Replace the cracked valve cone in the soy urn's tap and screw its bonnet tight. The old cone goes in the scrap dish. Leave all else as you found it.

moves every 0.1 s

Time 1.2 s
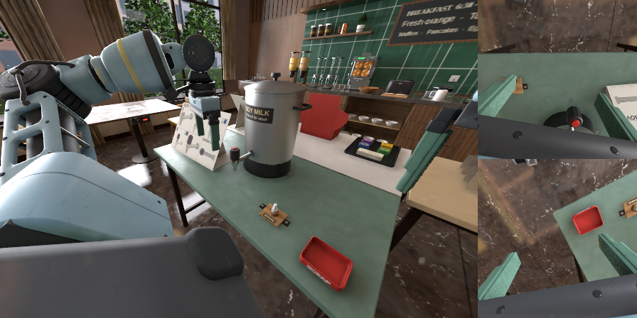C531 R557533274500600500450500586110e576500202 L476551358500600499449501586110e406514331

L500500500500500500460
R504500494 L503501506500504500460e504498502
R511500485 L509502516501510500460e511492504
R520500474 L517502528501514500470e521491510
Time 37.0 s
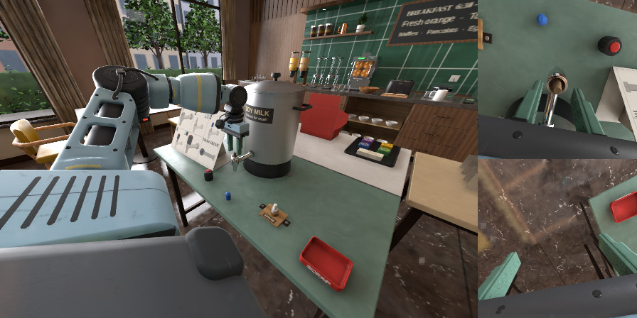C531 R581533242500600500450500586110e591506170 L495579392500600500431500572040e433516347

L500509500
hold
hold
hold
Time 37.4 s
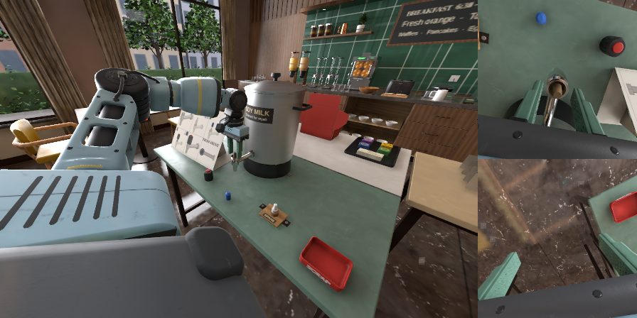C531 R581533242500600500450500586110e591506170 L495582392500600500431500572040e433516347

L500500500500500500460
hold
hold
hold
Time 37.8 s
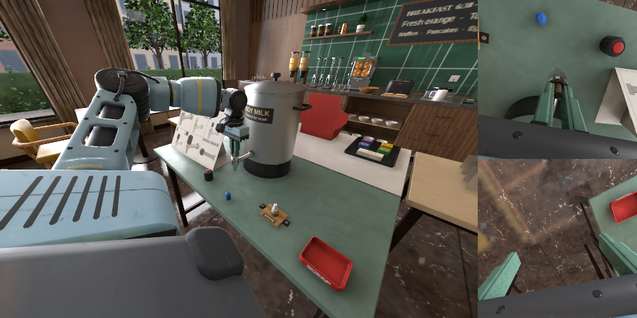C531 R581533242500600500450500586110e591506170 L495582392500600500431500572011e433516347

hold
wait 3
L500488500
L500477499
L503470496500502500500
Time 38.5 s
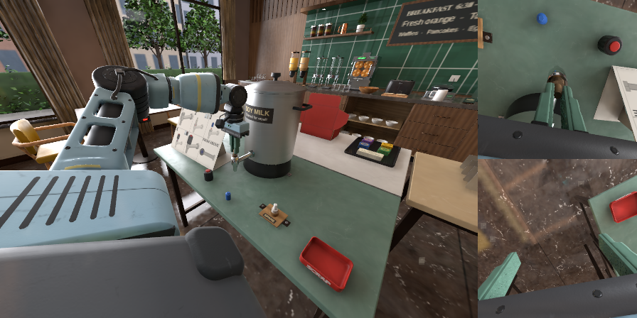C531 R581533242500600500450500586110e591506170 L495577392500600500431500572011e433515346

L508471490500505500500
L518480476500506500500
L526491464500507500500
L530498458500507500500
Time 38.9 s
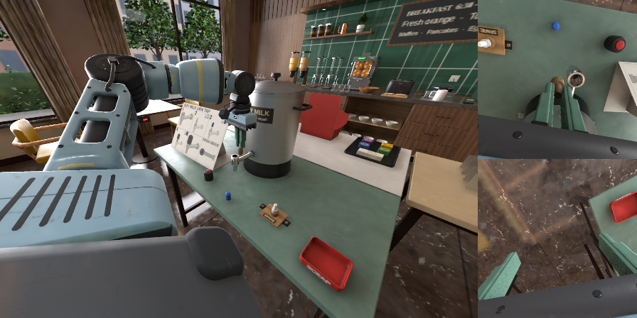C531 R581533242500600500450500586110e591506170 L502568382500600501437499578011e435509344

L531503456499506500500e515485495
L531504456499506500500
L532504456500506499500
L532504456500506499500
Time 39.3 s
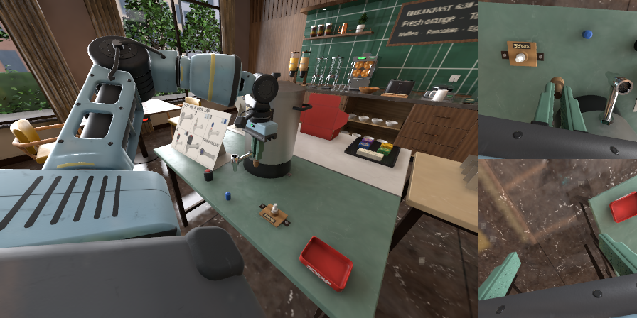C531 R581533242500600500450500586110e591506170 L516569363500600501445499583011e443503342

L532504456499507500500
L532504456499507500500
L532504456499506499500e529492494
L531504456499506499500e529502500
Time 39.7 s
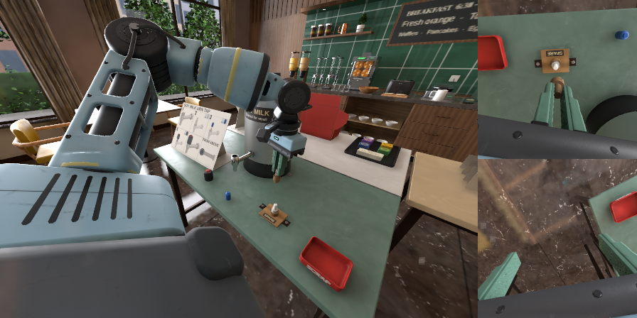C531 R581533242500600500450500586110e590506170 L530571344499600500453500588011e455497339

L531505456500506499500e530510505
L532506457500506499500e533514506
L531508457499506500500e537516504
L530513458499506500500e539519503
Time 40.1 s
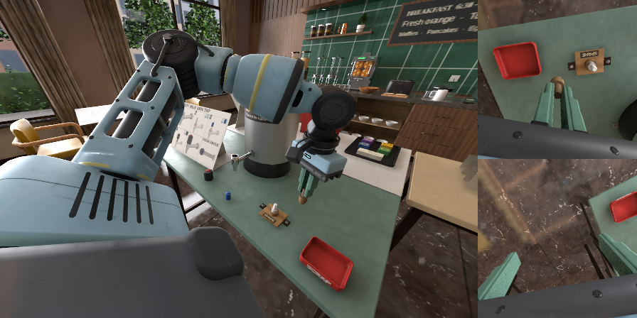C531 R581533242500600500450500586110e590506170 L542573327500600500461499592011e470502341

L529519460500506499500e540524503
L526528464500507499500e539530503
L522534470499507499500e534535504
L515535480499506499500e525533504
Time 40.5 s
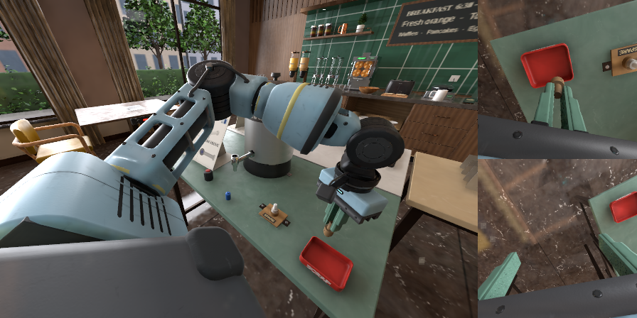C531 R581533242500600500450500586110e590506170 L554583310499600501470499596011e487515342

L508533489500506500500e516525503
L503526495500506500500e509520503
L502517499500506500500e505519504
L501508501e502512503
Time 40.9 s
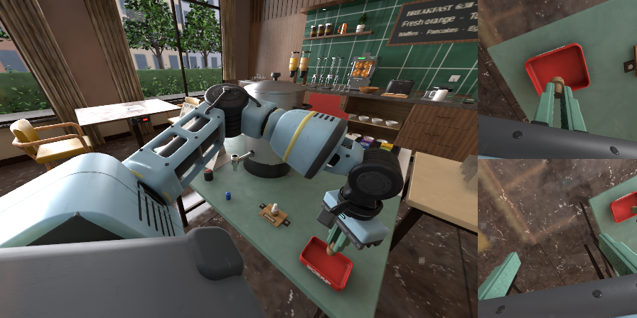C531 R581533242500600500450500586110e591506170 L557596305499600500480500598011e493525343

hold
hold
hold
L500507500
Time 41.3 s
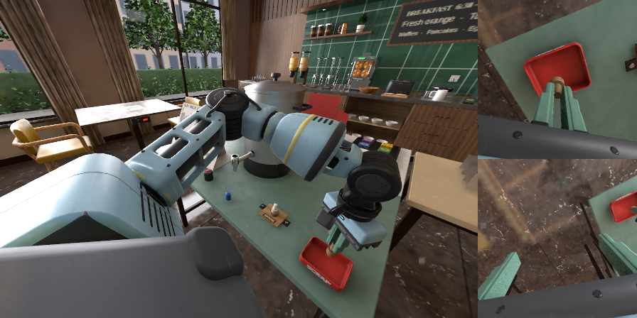C531 R581533242500600500450500586110e591506170 L557597306500600500481500598011e493526344

L500515500
L499519500
L500519500
L500517500
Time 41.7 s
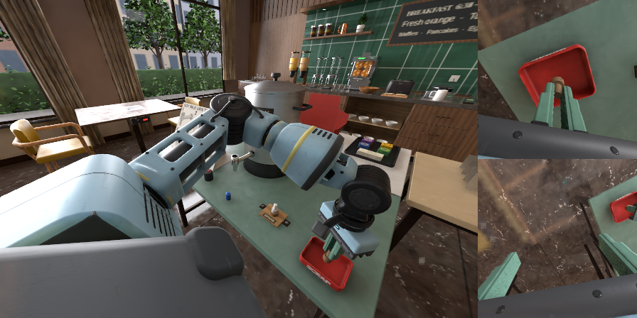C531 R581533242500600500450500586110e591506170 L557604306499600500481500598011e494529344

L500514500500500499500
L500511500
L500507500
L500504500
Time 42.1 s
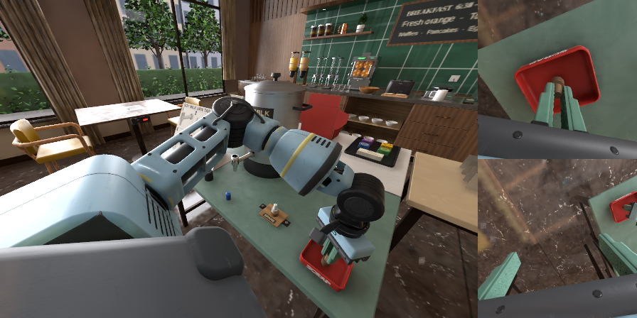C531 R581533242500600500450500586110e591506170 L557609306500600500481500598011e495531344

hold
hold
L500500500
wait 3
L500500500500500500529
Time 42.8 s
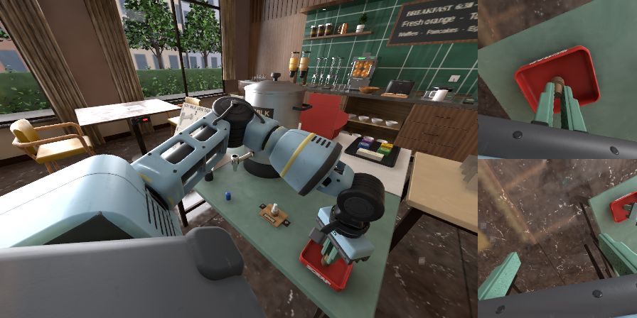C531 R581533242500600500450500586110e591506170 L557609305500600500481500598012e495531344

hold
hold
hold
hold
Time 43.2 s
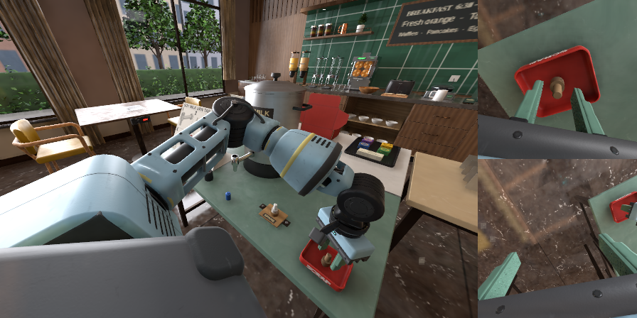C531 R581533242500600500450500586110e591506170 L557609305500600500481500598040e495531344

L500493500
L500484500
L498476503
L496472507
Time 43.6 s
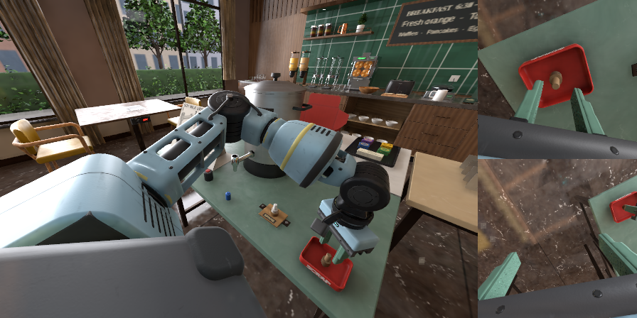C531 R581533242500600500450500586110e591506170 L557603306500600500481500598040e493527344

L489475518500494500500
L482482530500486500500e471496512
L477490538500482501500e465502515
L476495540500481501500
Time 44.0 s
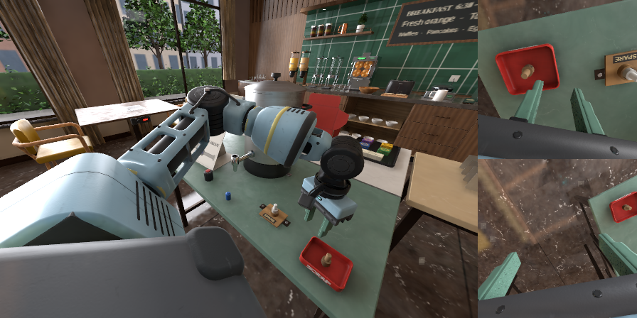C531 R581533242500600500450500586110e591506170 L548594320500600500461500592040e481525349

L476497541500481500500
L476497541500481500500
L476498540500481500500
L477499538500482500500
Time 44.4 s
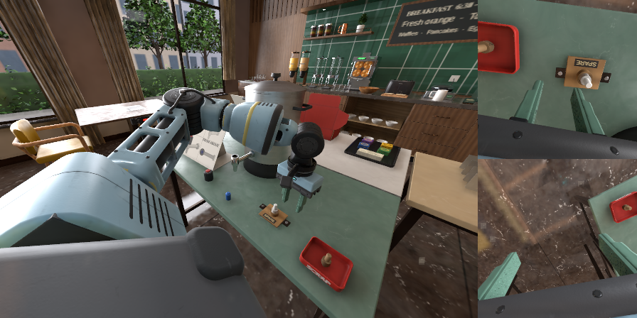C531 R581534242500600500450500586110e591506170 L538593337500600500436501577040e465527353

L480502533500488500500e475511505
L484506526501495501500
L490509517
L496509509
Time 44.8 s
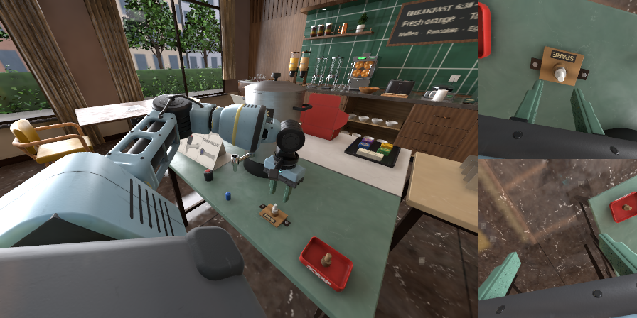C531 R581533242500600500450500586110e591506170 L532596347500600500430500572040e456530354

L498507503500500500500
hold
hold
hold
L500508500500500500496
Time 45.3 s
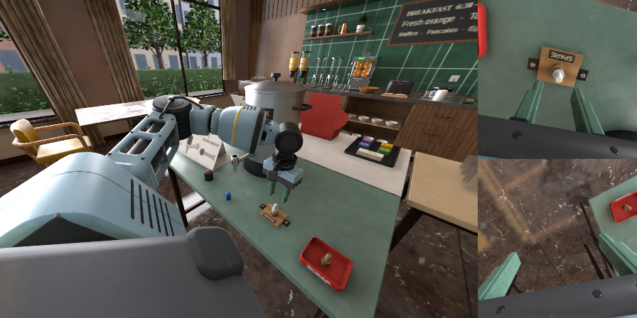C531 R581533242500600500450500586110e591506170 L531597348500600500430500572040e456531355

L499516501
L498521501
L499522500
L499518500
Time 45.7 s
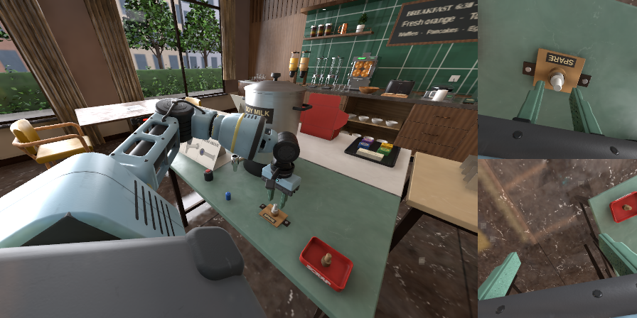C531 R581533242500600500450500586110e591506170 L531606348500600500430500572036e457533355

L500512500
L500506500
hold
hold
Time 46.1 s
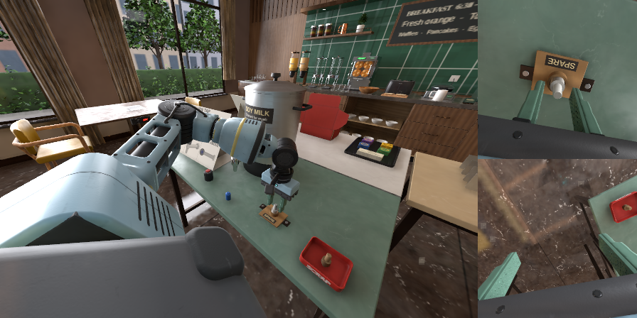C531 R581533242500600500450500586110e591506170 L531609348500600500430500572036e457534355

hold
L500500500500500500464
hold
hold
hold
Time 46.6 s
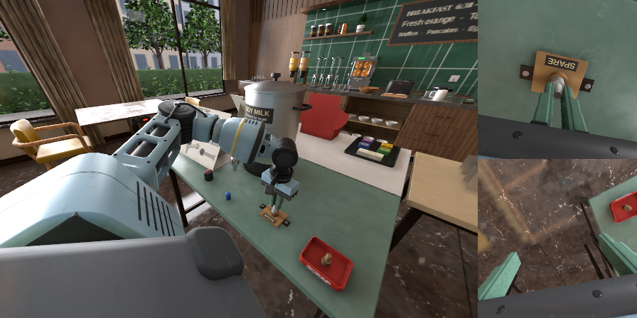C531 R581533242500600500450500586110e591506170 L531609348500600500430500572011e457534355

hold
hold
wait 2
L500489500
L500477501
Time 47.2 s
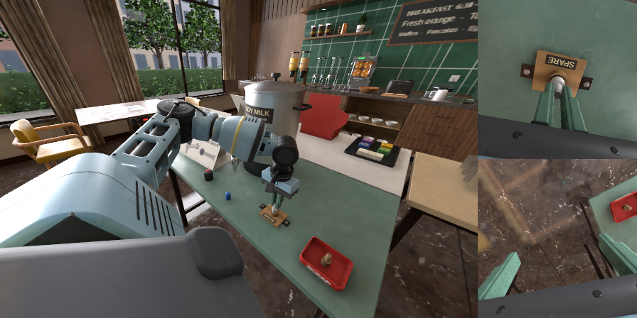C531 R581533242500600500450500586110e591506170 L531606348500600500430500572011e457534355

L498464503
L494456507e489490498
L488455515e483493498
L481460523e479496498
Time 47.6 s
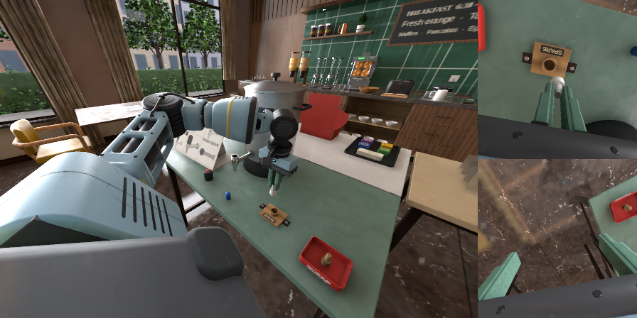C531 R581533242500600500450500586110e590506170 L527587353500600500430500572011e451529354

L476467530e478501499
L472474534
L471479536
L470479537
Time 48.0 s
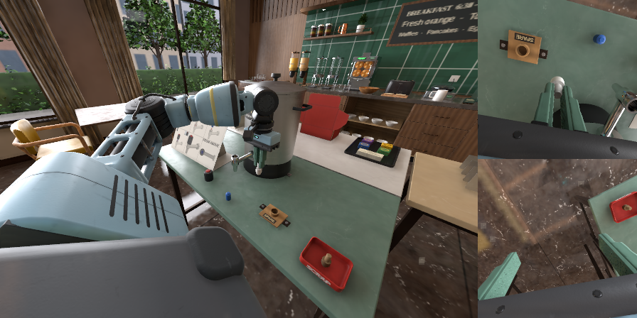C531 R581534242500600500450500586110e591506170 L515576368500600500431501572011e441531353

L470479537
L470481537
L471484536
L471489536
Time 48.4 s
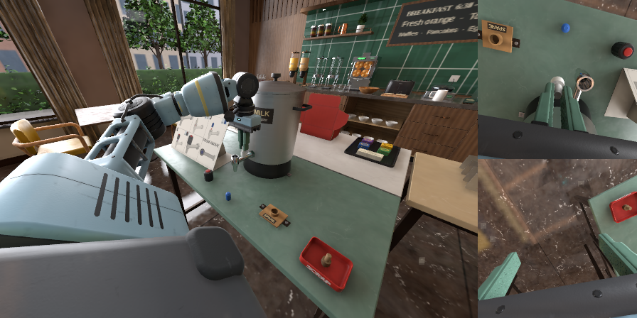C531 R581534242500600500450500586110e591506170 L502568384501600500431501572011e434532352

L476497530
L481506523
L490511514
L496512505
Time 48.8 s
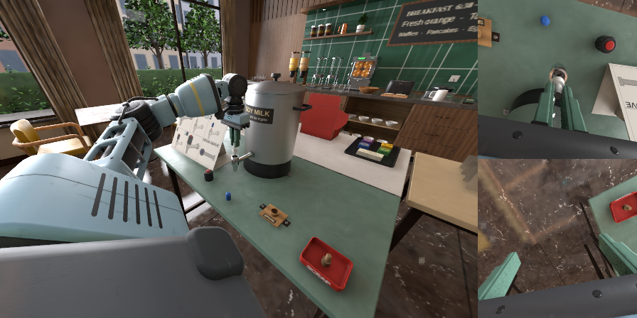C531 R581534242500600500450500586110e591506170 L495570392500600500431500572011e432534352

L499507501
hold
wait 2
L501502500
L501503500
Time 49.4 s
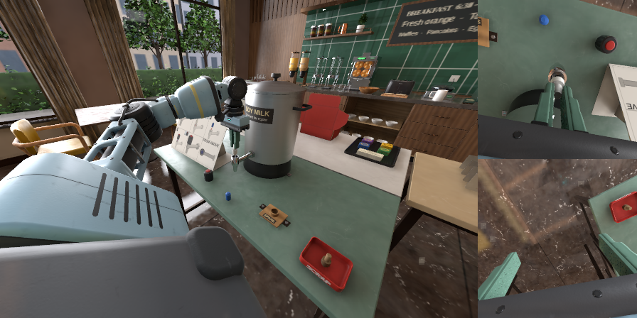C531 R581534242500600500450500586110e591506170 L495573392500600500431500572011e431535352

L500504500
L499505500
L500506500
L500506500
